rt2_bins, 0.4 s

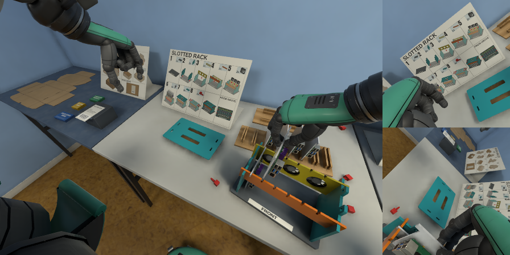R 419 -30 1024, 18 0 -98, 15 99 3, 0, tips 15 41 124, 23 54 125, 7 53 125, -10 43 56, -22 42 51. L 376 358 1125, -1 0 -100, -100 1 1, 36, tips 15 -12 125, 15 -82 125, 6 -44 74, -10 -40 66, -21 -39 59. Base. Head 28 37. Camera 137 41 1289, 62 37 -69, 46 -88 -6

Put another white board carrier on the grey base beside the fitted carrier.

0 128 128 80 128 128 128 254 128 128 128 128 128 128 128 128 128 128 128 128 128 128 128 128 128 128 128 128 128 160 128 128 128 128 128 128 128 128 128 128 128 128 128 128 128 128 128 128 128 128
